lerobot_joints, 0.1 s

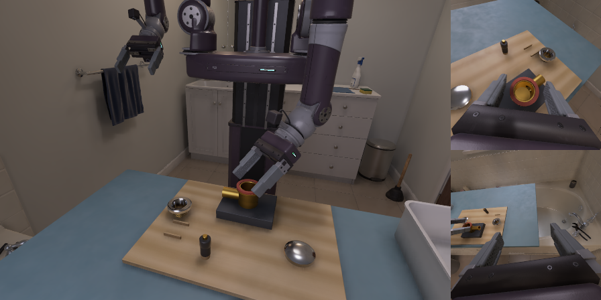R joints 84 -1 41 143 91 54 -6, 255 -309 1165, 81 10 -58, 14 -99 2, 94. L joints 4 32 74 78 132 51 -4, 424 85 949, 53 -54 -65, -72 -69 -1, 74. Torso joints 886. Base. Camera 882 170 1240, -87 -27 -42, -30 95 1
{"right_j1.pos": 84.3, "right_j2.pos": -1.4, "right_j3.pos": 41.5, "right_j4.pos": 143.4, "right_j5.pos": 91.1, "right_j6.pos": 54.5, "right_j7.pos": -5.9, "right_grip.pos": 100, "left_j1.pos": 4.0, "left_j2.pos": 31.7, "left_j3.pos": 73.9, "left_j4.pos": 77.7, "left_j5.pos": 132.5, "left_j6.pos": 51.4, "left_j7.pos": -4.0, "left_grip.pos": 79, "t1.pos": 886.1, "forward.pos": 0.0, "left.pos": 0.0, "turn_left.pos": 0.0}

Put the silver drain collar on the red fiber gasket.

{"right_j1.pos": 84.3, "right_j2.pos": -1.4, "right_j3.pos": 41.5, "right_j4.pos": 143.4, "right_j5.pos": 91.1, "right_j6.pos": 54.5, "right_j7.pos": -5.9, "right_grip.pos": 100, "left_j1.pos": 4.9, "left_j2.pos": 29.7, "left_j3.pos": 74.0, "left_j4.pos": 79.6, "left_j5.pos": 131.7, "left_j6.pos": 51.4, "left_j7.pos": -4.0, "left_grip.pos": 79, "t1.pos": 886.1, "forward.pos": 0.0, "left.pos": 0.1, "turn_left.pos": 0.0}
